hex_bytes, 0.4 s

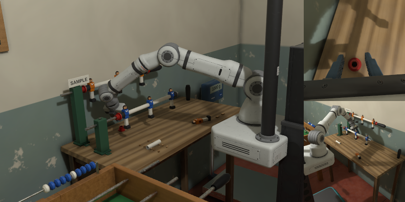R -194 630 1691, 24 82 52, 91 -1 -41, 45. Base. Camera 692, -2 30 95, 100 5 0

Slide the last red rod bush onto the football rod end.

7AB7ED82380080080097F800800800
